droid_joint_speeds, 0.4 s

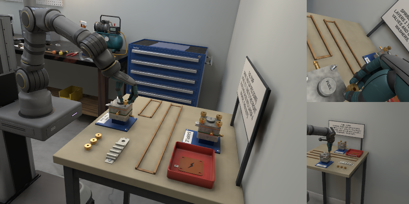R joints 17 11 -2 93 34 54 -58, 519 -62 113, -2 6 -100, 91 41 0, 12, tips 13 26 104, 18 50 105, 3 51 106. Torso joints 424. Base. Camera 788 -735 420, -22 89 -39, 96 28 9

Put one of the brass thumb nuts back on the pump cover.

[-0.28, -0.23, -0.09, 0.31, -0.58, -0.57, 1.27, 1.00, 0.000, 0.000, 0.000, 0.000, 0.000, 0.000, 0.000, 0.000, 0.000, 0.000, 0.000, 0.000, 0.000]
